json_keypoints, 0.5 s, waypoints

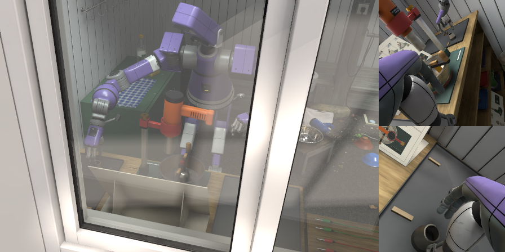R 665 -366 73, 0 0 -100, 100 -3 0, 51, tips 15 14 125, 23 80 126, 6 80 125, -10 40 66. L 428 224 159, 13 -22 -97, -49 83 -26, 23, tips 15 -20 124, 15 -73 125, 7 -44 74, -10 -40 66. Base. Camera 1942 296 1087, -84 -17 -51, -22 97 5
{"right": {"points": [664.9, -365.5, 192.9, 629.5, -364.3, 72.8, 700.8, -366.8, 73.0], "thumb": [14.7, 13.9, 124.6], "index": [23.5, 80.5, 125.7], "middle": [6.4, 79.8, 125.5], "ring": [-10.1, 40.5, 66.3]}, "left": {"points": [413.0, 251.1, 274.7, 417.8, 242.4, 153.1, 439.0, 206.1, 164.3], "thumb": [15.2, -19.9, 124.2], "index": [15.3, -73.1, 125.4], "middle": [6.6, -43.7, 74.4], "ring": [-10.0, -40.1, 66.2]}, "base": [0.0, 0.0, 0.000]}

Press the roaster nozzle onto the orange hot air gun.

{"right": {"points": [665.3, -365.0, 155.4, 629.9, -363.4, 35.3, 701.1, -366.5, 35.4], "thumb": [14.6, 13.7, 124.6], "index": [23.5, 80.6, 125.7], "middle": [6.4, 80.0, 125.5], "ring": [-10.1, 40.7, 66.2]}, "left": {"points": [413.2, 251.0, 274.6, 418.0, 242.4, 153.0, 439.2, 206.0, 164.3], "thumb": [15.1, -19.9, 124.2], "index": [15.3, -73.8, 125.4], "middle": [6.6, -43.8, 74.5], "ring": [-10.0, -40.1, 66.3]}}
